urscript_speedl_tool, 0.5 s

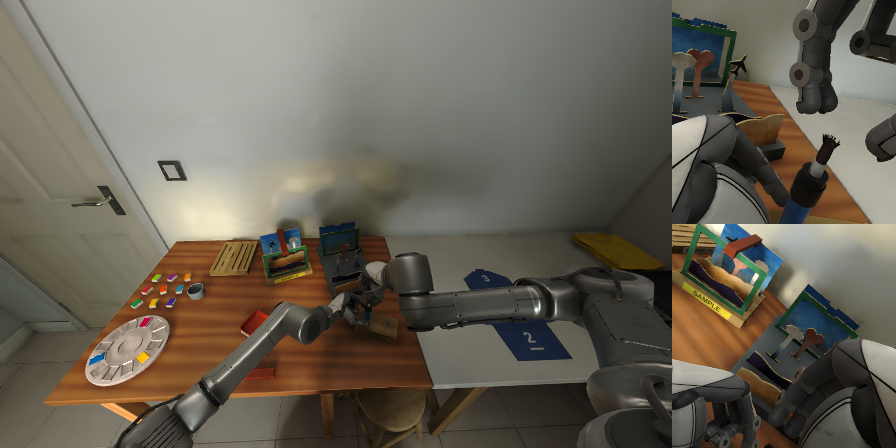R 100 550 405, 0 100 0, -32 0 95, 30, tips 15 28 134, 26 74 135, 7 74 135, -11 43 71. L 95 653 408, 79 61 -5, -6 0 -100, 18, tips 15 -27 134, 16 -75 135, 7 -47 81, -11 -44 71. Base. Camera 726, 0 59 81, 100 0 0

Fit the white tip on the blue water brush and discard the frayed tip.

speedl(in_tool([0.000, 0.000, 0.041, 0.00, 0.00, 0.00]), a=5) # right
rq_move(185) # right
set_thumb([-0.001, 0.002, 0.000]) # right
set_index([0.000, -0.001, 0.000]) # right
set_middle([0.000, -0.001, 0.000]) # right
set_ring([0.002, 0.000, 0.000]) # right
speedl(in_tool([0.000, 0.000, 0.001, 0.00, -0.02, 0.00]), a=5) # left
rq_move(223) # left
set_thumb([0.002, -0.010, 0.001]) # left
set_index([-0.001, 0.007, 0.001]) # left
set_middle([0.000, 0.002, -0.001]) # left
set_ring([0.000, 0.002, 0.000]) # left
set_base([0.000, 0.000, 0.000])
